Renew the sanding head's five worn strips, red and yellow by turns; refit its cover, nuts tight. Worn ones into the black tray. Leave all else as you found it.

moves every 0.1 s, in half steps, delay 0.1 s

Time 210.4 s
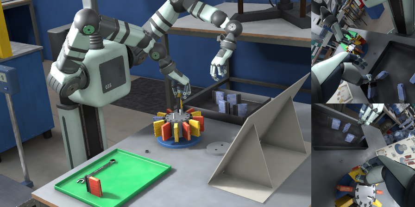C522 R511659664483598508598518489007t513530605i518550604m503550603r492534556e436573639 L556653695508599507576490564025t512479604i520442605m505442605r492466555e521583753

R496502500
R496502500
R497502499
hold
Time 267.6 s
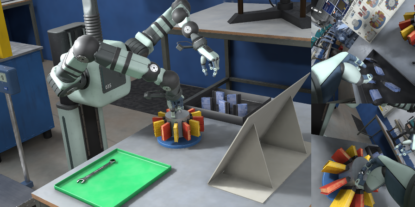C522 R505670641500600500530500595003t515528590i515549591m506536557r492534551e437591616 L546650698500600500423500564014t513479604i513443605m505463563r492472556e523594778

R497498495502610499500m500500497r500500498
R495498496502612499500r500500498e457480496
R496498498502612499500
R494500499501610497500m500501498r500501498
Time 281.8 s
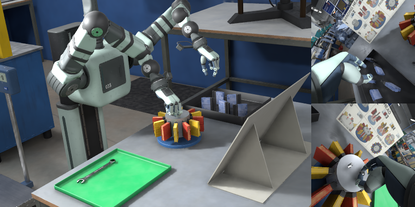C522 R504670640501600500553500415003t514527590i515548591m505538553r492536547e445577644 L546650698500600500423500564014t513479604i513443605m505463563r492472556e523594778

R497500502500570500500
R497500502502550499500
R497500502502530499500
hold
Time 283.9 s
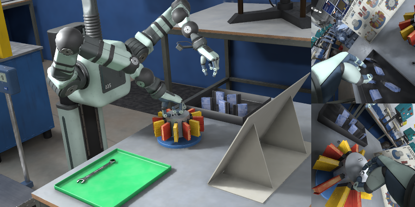C522 R505670640501600500595499530013t514521590i514557591m505536562r492534555e424584614 L546650698500600500423500564014t513479604i513443605m505463563r492472556e523594778

R500500500498390501500t500504499r500500498
R499498503498390501500t499496502i499504502m500500502r500500503
R499498503497392499500
R497500502498392501500t500495502m500500503
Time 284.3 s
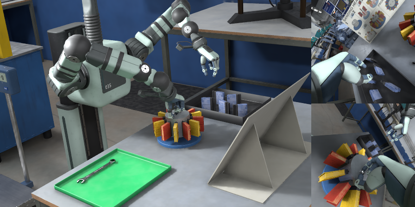C522 R505671640501600500543500590006t514526589i515553590m505536559r492534553e432589614 L546650697500600500423500564014t513479604i513443605m505463563r492472556e523594778

R495502503498390501500
R497502502498390501500t500499500i499502501
R497502502498392501500i500502501
R494502502497392502500
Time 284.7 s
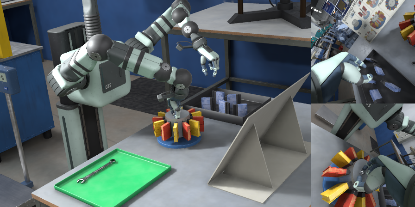C522 R505670640501600500464500593012t514522591i514557591m505536562r492534556e449593625 L546650698500600500423500564014t513479604i513443605m505463563r492472556e523594778

R494502502496394500500
R494502502498416501500
R493502500498444501500
R494502499498472501500i499501502
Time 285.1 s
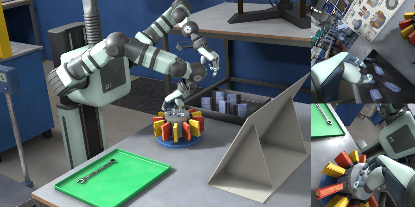C522 R505670641501600500410501544012t514522591i514557591m505536562r492534556e460596640 L546650698500600500423500564014t513479604i513443605m505463563r492472556e523594778

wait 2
R497504499i500500501
Rt500501500i500499501
Rt500505500i500495500
R499504498i501495500
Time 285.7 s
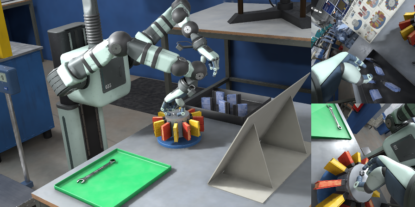C522 R504670641500600500405500532012t514522591i514557592m505536562r492534556e462596643 L546650698500600500423500564014t513479604i513443605m505463563r492472556e523594778

Ri501495500
R499504498499504498500i500495500
R498502501501510497500t500501500i500497500
R498502501502516499500t500502500i500501501
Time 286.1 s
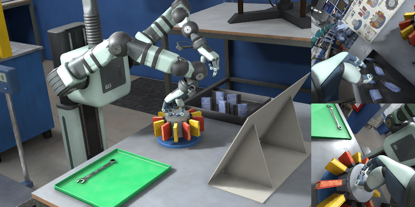C522 R504670641500600500405500533005t514527591i515552591m505536562r492534556e462596643 L546650698500600500423500564014t513479604i513443605m505463563r492472556e523594778

R499502498500532500500
R502502499500552500500t501504500
R500502500501576497500t500504500
R500502500501598497500t500499500
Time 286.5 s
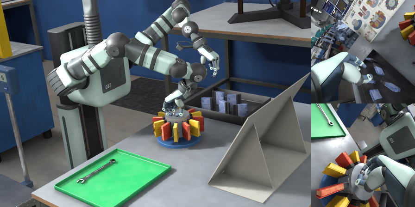C522 R505670640500600500415500553003t514529591i515552591m505536562r492534556e460596638 L546650698500600500423500564014t513479604i513443605m505463563r492472556e523594778

R500502500502610499500t501500498i500497499r500500499
R500502500503614501500t501503497i500495498m500500498r500500497
R501502497502614499500t501506497i501494498m500500497e419486426
R501500497502614499500r500500498
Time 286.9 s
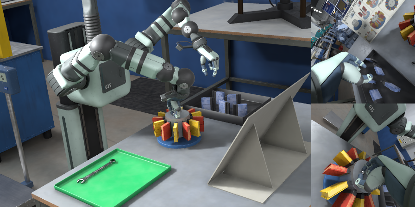C522 R505670640500600500474500597002t515529590i515551590m505536562r492534555e447593623 L546650698500600500423500564014t513479604i513443605m505463563r492472556e523594778

R500500496502614499500m500500497r500500498
R500500496502614499500r500500498
R498500497502612499500i500496499m500500497r500500498
R499500498502610499500r500500498
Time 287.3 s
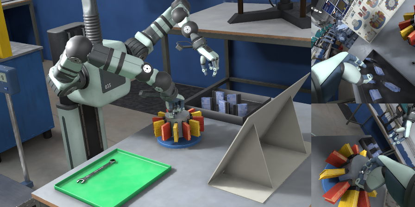C522 R505671640500600500555500584001t515529590i516550590m505536558r492534552e430589612 L546650698500600500423500564014t513479604i513443605m505463563r492472556e523594778

R499500498502610499500
R499500498502610499500t500505498m500500498r500500498
R499500498502610499500
R499500498500608500500e552466571
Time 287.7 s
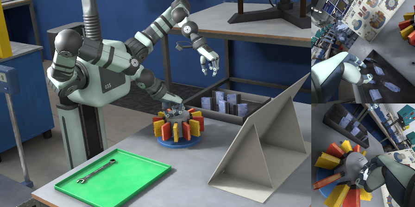C522 R504671640500600500598500517002t515529590i516550591m505536556r492534550e424583615 L546650698500600500423500564014t513479604i513443605m505463563r492472556e523594778

R499500498500606500500m500501498r500501499
R500500500502606499500
R500500500502606499500
R500500500500610500500t502506498r500501499
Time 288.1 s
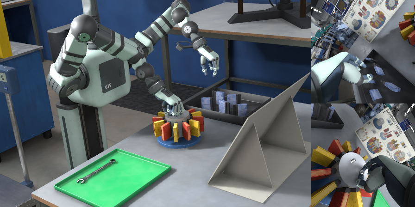C522 R504670640501600500582500442003t514528590i516549591m505537553r492535548e437576633 L546650698500600500423500564014t513479604i513443605m505463563r492472556e523594778

R501500502500602500500
R501500502500590500500e558532558
R501500502503570501500
R501500502503552501500
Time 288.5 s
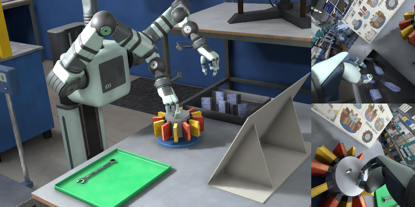C522 R504670640501600499522499403003t513528590i516549591m505537553r492536547e451579651 L546650698500600500423500564014t513479604i513443605m505463563r492472556e523594778

R500500500501532502500
R500500500501514502500
hold
R500500500
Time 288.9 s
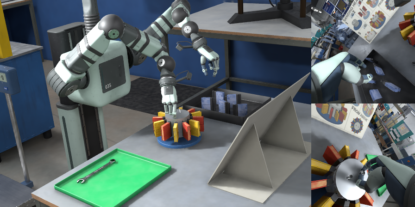C522 R504670640501600499497499400003t513528590i516550591m505537553r492536547e455583655 L546650698500600500423500564014t513479604i513443605m505463563r492472556e523594778

hold
Rt502503499i500498499
Rt500499500i500501500
R500500500500484500500
R500500500500462500500t500499500
R501500497501436502500t500499500i500502500
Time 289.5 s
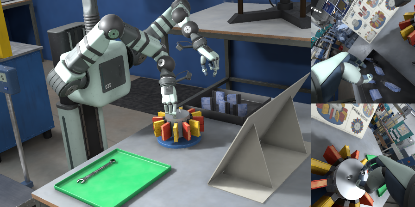C522 R504670640501600499501499400004t512527590i515550591m505537553r492536547e454582654 L546650698500600500423500564014t513479604i513443605m505463563r492472556e523594778

R498500497499410503500t500498500i500502500
R495500496498394501500t500495501i499505500m500500501r500500501
R495500496498390501500t501494501i499505500m500499505r500499504
R496500498498392501500m500500505r500498505e427508385
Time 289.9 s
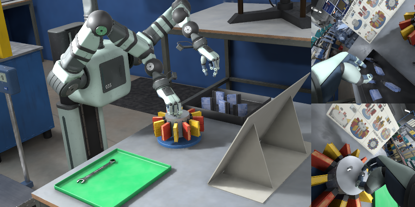C522 R505670640501600499558499418008t513524590i515553591m505537553r492536547e444576643 L546650698500600500423500564014t513479604i513443605m505463563r492472556e523594778

R497502499498394501500t502497500m500500505r500498505e427522390
R497502499500394500500m500500505r500499504e433526410
R498502501500394500500r500500503
R498502501498392501500
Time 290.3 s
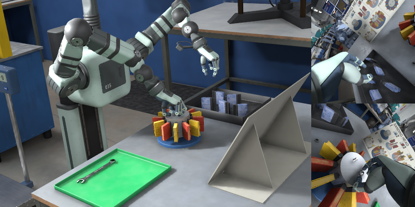C522 R505670640501600499599499483014t515520590i514556591m505537560r492533553e428578623 L546650697500600500423500564014t513479604i513443605m505463563r492472556e523594778

R500502500498390501500t499503500i500498500
R500500500500390500500t499506499i500495499m500500498r500500498
R500500500500390500500t500507498i501494498m500500497
R501500502498388501500t500505499i500497499r500500497
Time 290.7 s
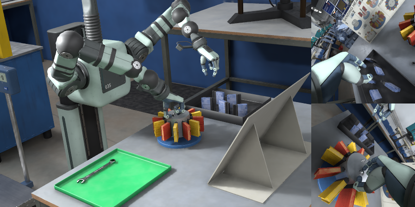C522 R505670640501600499581500559011t514522590i515554591m505537561r492534555e425586613 L546650697500600500423500564014t513479604i513443605m505463563r492472556e523594778

R499500503498390501500t500497501i499505501m500500502r500500502
R497500502498392501500i499506502
R497498502498392501500i499506502m500500502
R495500503498390501500m500500501
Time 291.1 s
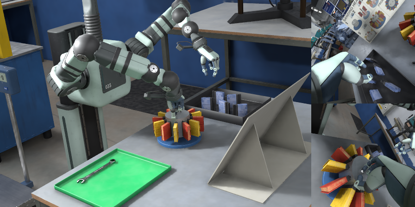C522 R505670640501600499512501599010t514524590i515555590m505536561r492534555e439590617 L546650698500600500423500564014t513479604i513443605m505463563r492472556e523594778

R495502503498390501500
R495502503498392501500i500502501
R494502502498392501500
R493502500498404501500
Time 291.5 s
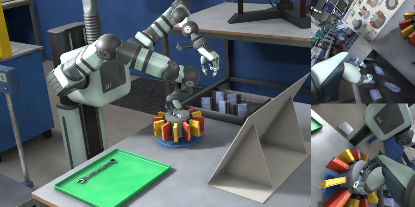C522 R505670641501600500436501577013t514522590i514558591m505536562r492534555e455595631 L546650698500600500423500564014t513479604i513443605m505463563r492472556e523594778

R494502499498432501500i500500501
R494502499497462499500i500500502
R496502498497484499500
hold
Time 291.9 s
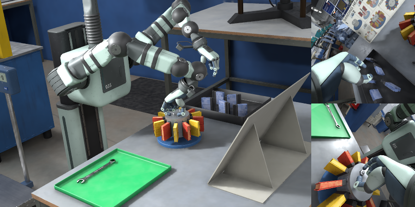C522 R505670641501600500406501534013t514522590i514558591m505536562r492534555e462596642 L546650698500600500423500564014t513479604i513443605m505463563r492472556e523594778

R497504499500502500500i500500501
hold
hold
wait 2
Rt500502500i500497500e502510492
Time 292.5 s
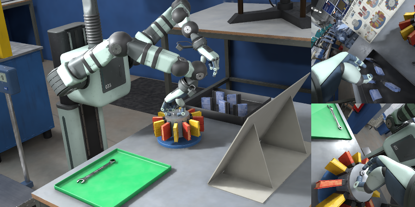C522 R504670641500600500405500532013t514522590i514557592m505536562r492534555e462596643 L546650698500600500423500564014t513479604i513443605m505463563r492472556e523594778

Rt500505500i500494500
R500504500501504497500
R500502500501506497500i500495500
R498502501500512500500
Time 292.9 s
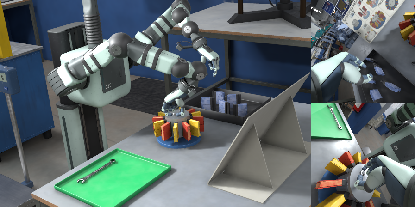C522 R505670640500600500405500532007t514525590i515553591m505536562r492534555e462597642 L546650698500600500423500564014t513479604i513443605m505463563r492472556e523594778

R498502501500518500500t500501500i500501500
R500502500501536497500t500502500i500501500
R500502500501556497500
R500502500502582499500t500503500
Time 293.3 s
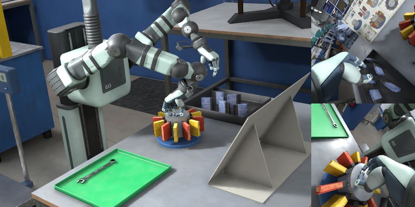C522 R505670640501600500411501545004t514527590i515553591m505536562r492534555e461597639 L546650698500600500423500564014t513479604i513443605m505463563r492472556e523594778

R500502500502602499500t500503500
R502500499502610499500t500499500
R502500499502612499500t501501499i500498500r500500499
R499500498502612499500t501503497i501495498m500500497r500500497
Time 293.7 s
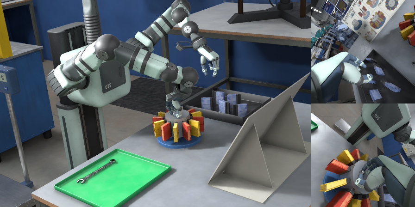C522 R505670640501600499459501591003t514529591i515553591m505536562r492534555e451594626 L546650698500600500423500564014t513479604i513443605m505463563r492472556e523594778

R498500497502612499500t501505497i501495498
R498500497503612498500e422478460
R499500498503610498500i500495499m500500497r500500498
R497500499502610499500r500500498
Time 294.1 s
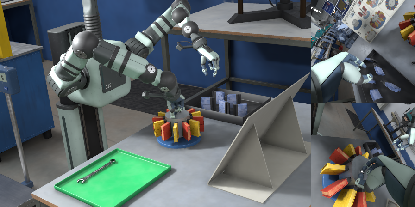C522 R505671640500600500541500591002t515529589i516551590m505537559r492534553e434587617 L546650698500600500423500564014t513479604i513443605m505463563r492472556e523594778

R497500499502610499500t500505498m500500497r500500498
R497500499502610499500m500500497r500500498
R497500499502608499500e506464543
R497500499500608500500t501506498m500500498r500500498
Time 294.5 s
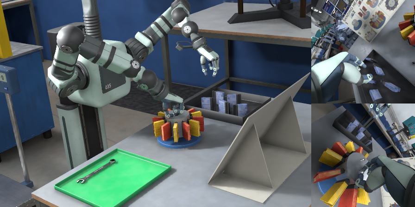C522 R504671640500600500595500532002t514529590i515551591m505537556r492534550e425581618 L546650698500600500423500564014t513479604i513443605m505463563r492472556e523594778

R500500500500606500500e551474569
R500500500502606499500e564490571
R501500502503606498500m500501499r500501499
R501500502502608499500
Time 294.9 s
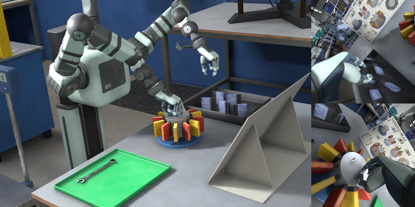C522 R504670640500600500590500456002t514529590i515550591m506537554r492534548e434575632 L546650698500600500423500564014t513479604i513443605m505463563r492472556e523594778

R504500502500610500500
R504500502502600499500r499501499e565530572
R501500502502586499500
R501500502503566501500r500501499e543534527
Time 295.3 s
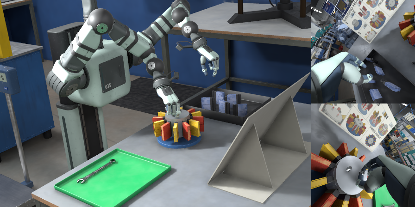C522 R504670640501600499534499406003t513528590i515550591m505538553r492535547e448577651 L546650698500600500423500564014t513479604i513443605m505463563r492472556e523594778

R501500502503548501500e536534508
R498500501503528501500t503507497
hold
hold
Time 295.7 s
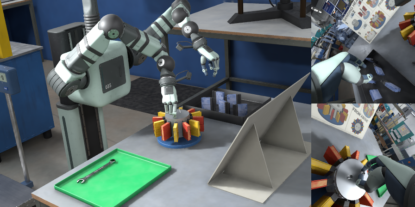C522 R504670640501600499497499400003t514528590i515550591m505538553r492536546e455583654 L546650698500600500423500564014t513479604i513443605m505463563r492472556e523594778

R500500500t502505497i501497498
R500500500500496500500t500502499i500499499
R500500500500476500500t500499500i500499500
R499500498500452500500i500501500
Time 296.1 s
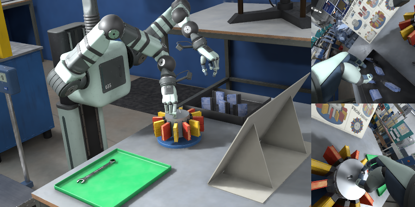C522 R504670640501600499498499400003t514529590i515551591m505538553r492536546e455583655 L546650698500600500423500564014t513479604i513443605m505463563r492472556e523594778

R498500497500422500500t500499500
R495500496498398501500t500499500i500502500e442472423
R494500494498386501500t500497500i500503500
R497500495500384500500t499495501i499504500
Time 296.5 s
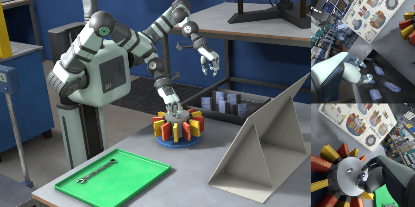C522 R505670640500600499549499413006t514526590i515552591m505538553r492536546e446577645 L546650698500600500423500564014t513479604i513443605m505463563r492472556e523594778

R497502495500386500500e419500407
R499502498500388500500t499497500e430496443
R498500501497388499500
R500500500499388498500e467534433
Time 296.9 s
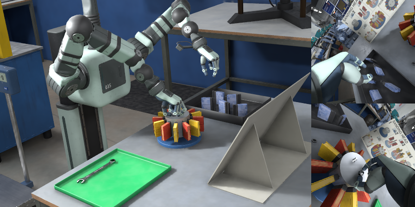C522 R504670640500600500598500479011t514523590i515555591m505538553r492536546e430575627 L546650697500600500423500564014t513479604i513443605m505463563r492472556e523594778

R501500497500386500500
R499500498500384500500
R500500500500384500500t500501500
R501500502498384501500
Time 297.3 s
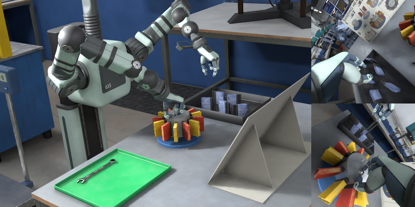C522 R505670640500600499581500559013t513521590i514556591m505538553r492536546e427582617 L546650697500600500423500564014t513479604i513443605m505463563r492472556e523594778

R499500503498384501500
R498500504498386501500
R497500502500410500500i500501500
R496500500500442500500
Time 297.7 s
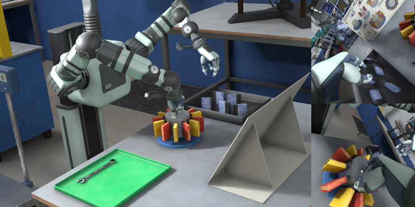C522 R505670640501600500509500600012t513522590i515555591m505538553r492536546e441589620 L546650698500600500423500564014t513479604i513443605m505463563r492472556e523594778

R496500500500472500500i500501501
hold
R497500499
R497500499498500501500
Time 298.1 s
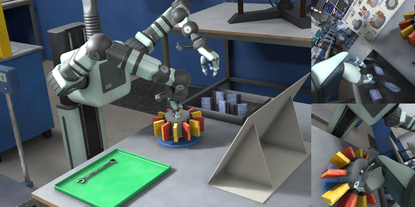C522 R505670640501600500481500598012t513522590i515556591m505538553r492536546e446592623 L546650698500600500423500564014t513479604i513443605m505463563r492472556e523594778

hold
Rt501501501i500500501m500499507r500498506
R496500500502510499500t501504500i500496500m500499509r500498509
R493500500502520499500t501505500
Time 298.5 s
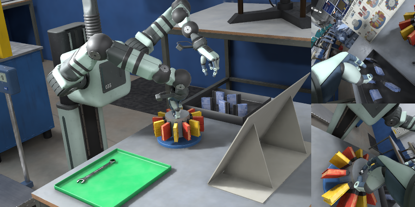C522 R505670640500600499481501598011t514523590i515556591m506537555r492535548e447592623 L546650698500600500423500564014t513479604i513443605m505463563r492472556e523594778

R493500500500524500500i500496501
R494500499500522500500i500496501
R497500499499518498500i500501500
R499502498499516498500t500502500
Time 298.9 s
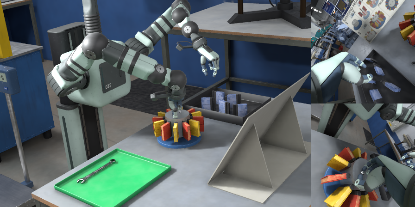C522 R505670641500600500496500600004t515527590i515552592m505536562r492534555e443590621 L546650698500600500423500564014t513479604i513443605m505463563r492472556e523594778

R498502497502530499500t500498500i500498500
R497500499502550499500t500501499i500495499m500500499r500500499
R497500499502574499500t501503498i501493498m500500497r500500497e448486474
R498500497502594499500
